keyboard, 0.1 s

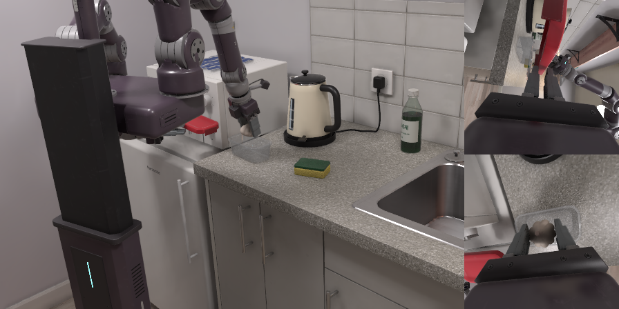R 13 600 1678, 17 93 33, 59 17 -79, 50. L -219 601 1740, 99 0 -13, 0 -100 -1, 15. Camera 696, -3 38 93, 100 8 0

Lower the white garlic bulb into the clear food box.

R> f5 x15 L> x4
